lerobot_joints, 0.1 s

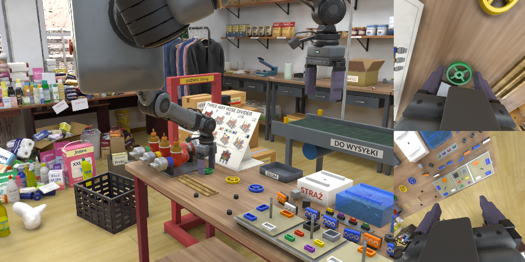R joints 115 15 -113 86 -75 26 160, 529 -78 453, 0 0 -100, 0 -100 0, 94. L joints 22 23 29 40 -22 -69 -69, 446 579 18, 0 0 -100, -81 -59 0, 74. Torso joints 657. Base. Camera -109 -877 606, 32 91 -25, 94 -34 -2
{"right_j1.pos": 115.4, "right_j2.pos": 14.5, "right_j3.pos": -113.1, "right_j4.pos": 86.2, "right_j5.pos": -75.5, "right_j6.pos": 25.6, "right_j7.pos": 159.9, "right_grip.pos": 100, "left_j1.pos": 21.7, "left_j2.pos": 23.3, "left_j3.pos": 29.5, "left_j4.pos": 40.2, "left_j5.pos": -22.4, "left_j6.pos": -69.1, "left_j7.pos": -69.1, "left_grip.pos": 79, "t1.pos": 656.9, "forward.pos": 0.0, "left.pos": 0.0, "turn_left.pos": 0.0}

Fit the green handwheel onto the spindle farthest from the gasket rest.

{"right_j1.pos": 115.4, "right_j2.pos": 14.5, "right_j3.pos": -113.1, "right_j4.pos": 86.2, "right_j5.pos": -75.5, "right_j6.pos": 25.6, "right_j7.pos": 159.9, "right_grip.pos": 100, "left_j1.pos": 22.2, "left_j2.pos": 23.6, "left_j3.pos": 28.8, "left_j4.pos": 38.5, "left_j5.pos": -21.8, "left_j6.pos": -67.9, "left_j7.pos": -69.5, "left_grip.pos": 79, "t1.pos": 656.9, "forward.pos": 0.0, "left.pos": 0.1, "turn_left.pos": 0.0}
